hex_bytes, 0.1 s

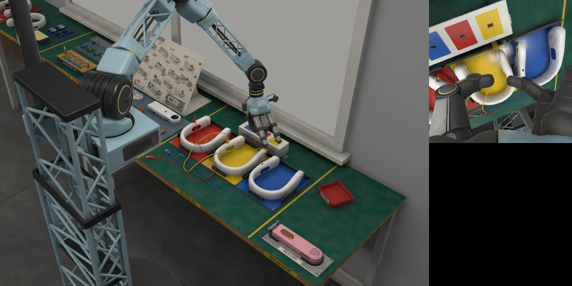R 190 1358 1776, 8 98 -19, 40 -21 -89, 23, tips 0 -25 158, 30 125 157, 0 22 160, -30 125 157. Base. Camera 1489, 0 62 78, 100 0 0

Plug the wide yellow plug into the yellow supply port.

7807DA89678E7CA8A6D78800800800800800800800800800800800800800800800
